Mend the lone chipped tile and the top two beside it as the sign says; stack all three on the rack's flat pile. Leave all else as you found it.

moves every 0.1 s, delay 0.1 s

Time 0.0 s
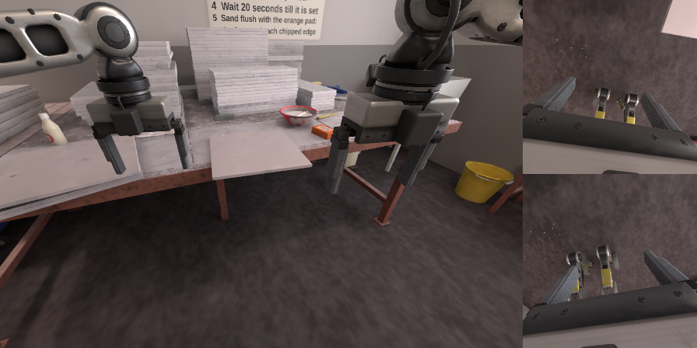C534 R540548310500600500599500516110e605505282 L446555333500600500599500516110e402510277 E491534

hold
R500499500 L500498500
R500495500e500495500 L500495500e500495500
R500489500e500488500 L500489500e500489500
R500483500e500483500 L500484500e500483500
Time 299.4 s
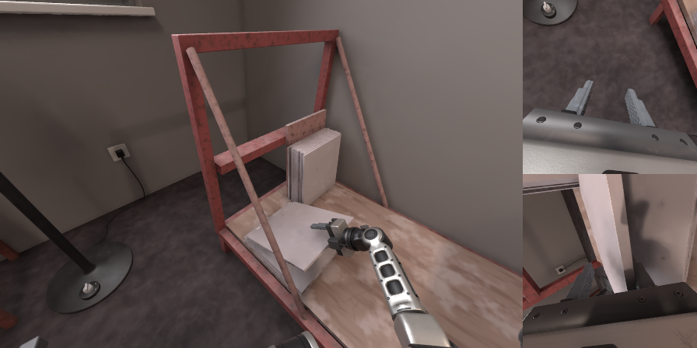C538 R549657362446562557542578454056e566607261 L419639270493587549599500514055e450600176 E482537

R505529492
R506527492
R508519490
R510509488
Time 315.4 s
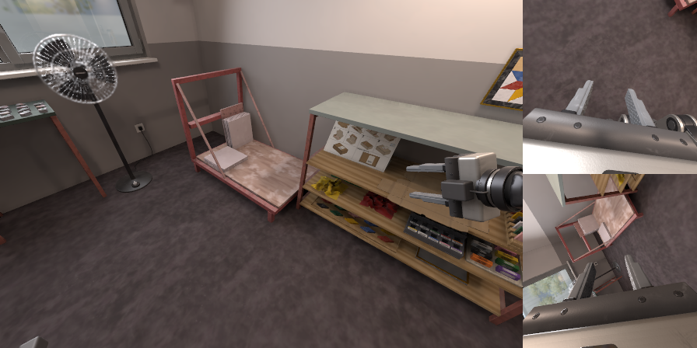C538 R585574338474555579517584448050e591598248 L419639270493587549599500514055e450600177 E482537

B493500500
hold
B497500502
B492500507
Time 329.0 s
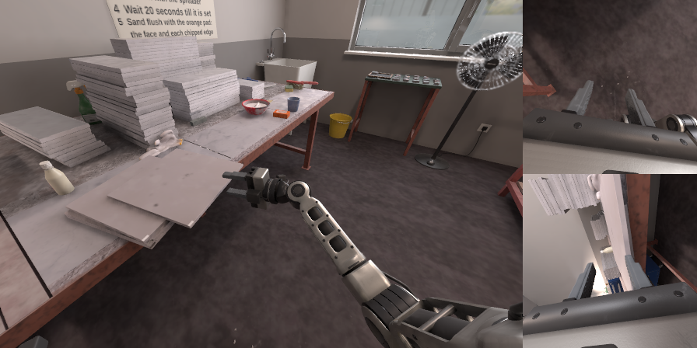C538 R472598364408512537512599495050e556602280 L419639270493587549599500514055e450600177 E482537

R474510511500500500500
R469503513
R468503513
R469502513
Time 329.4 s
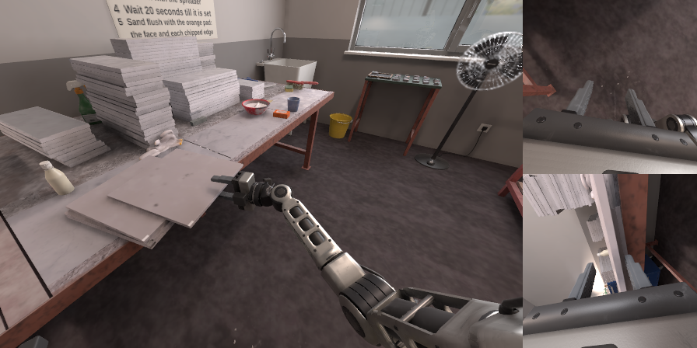C538 R461603369408512537511599496050e547600284 L419639270493587549599500514055e450600177 E482537

R471502511
R482501507
R494500502500500500474
R501495500
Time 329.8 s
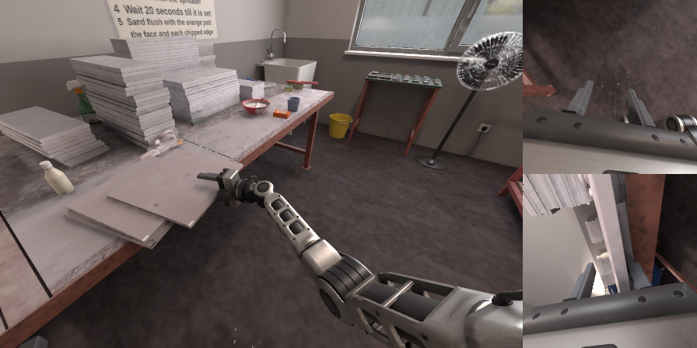C538 R451604373408512537511599496050e537595289 L419639270493587549599500514055e450600176 E482537

R501491500500500500460
R500481501500501501475
R500485501
R501493501499500497500
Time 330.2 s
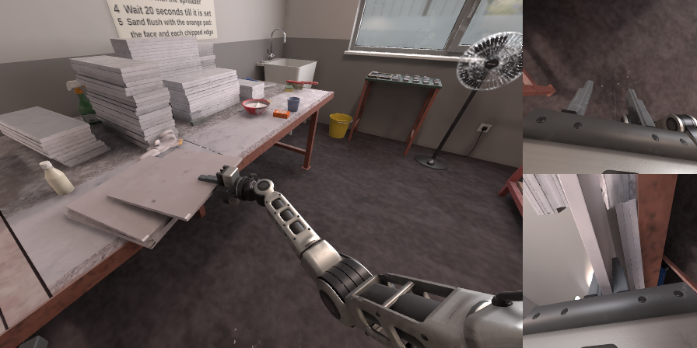C538 R451600372408509537509600496010e537596289 L419639270493587549599500514055e450600176 E482537

hold
hold
R501495501
hold
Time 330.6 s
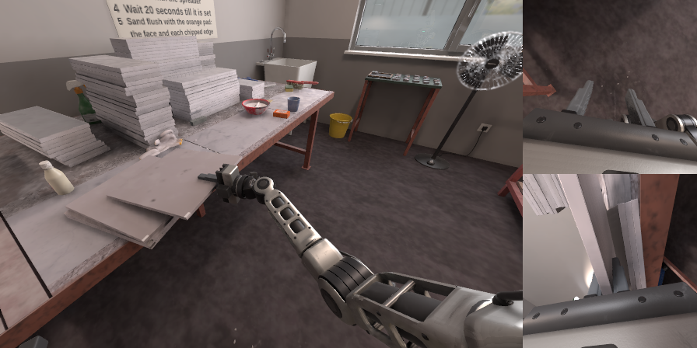C538 R451599372408511537510599496010e538595289 L419639270493587549599500514055e450600176 E482537

hold
hold
R497481501497500492500
R494465503494500485500
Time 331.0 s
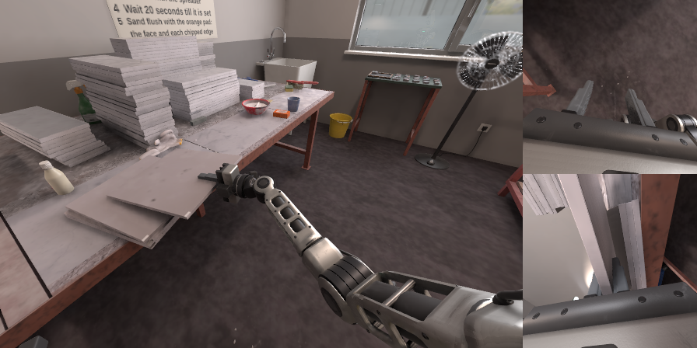C538 R451598372408512537511599495010e538595289 L419639270493587549599500514055e450600176 E482537

R492459504494500484500
R492461504495500487500
R494453503496500489500
R496449502497500493500
